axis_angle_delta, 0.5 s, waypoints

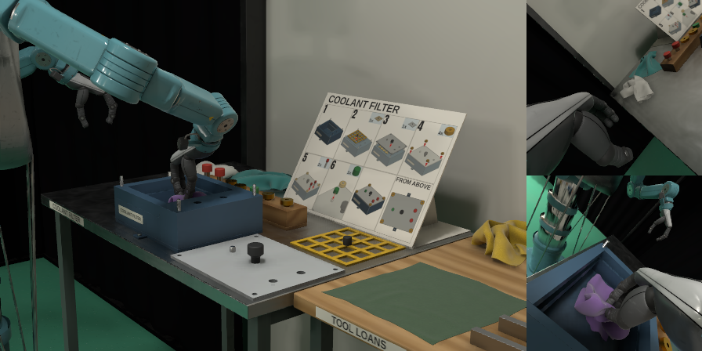R 400 -306 71, 0 0 -100, 1 100 0, 0, tips 14 41 123, 22 55 124, 4 57 125. L 438 199 167, 8 -2 -100, -98 18 -9, 51, tips 15 -14 125, 21 -80 125, 4 -81 125. Base. Camera -447 -1663 511, 60 76 -24, 79 -62 0

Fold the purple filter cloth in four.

right position: 0.0 -1.5 -0.9; rotation: 0.11 -0.56 -0.82 0.2; gripper: 0.0; thumb: 0.3 1.2 -0.4; index: -0.1 -0.9 -0.3; middle: 0.0 -0.4 -0.2
left position: 0.1 -0.1 0.0; gripper: 5.2; thumb: 0.0 0.0 0.0; index: 0.0 0.0 0.0; middle: 0.0 0.0 0.0
base: 0.0 0.0 0.0
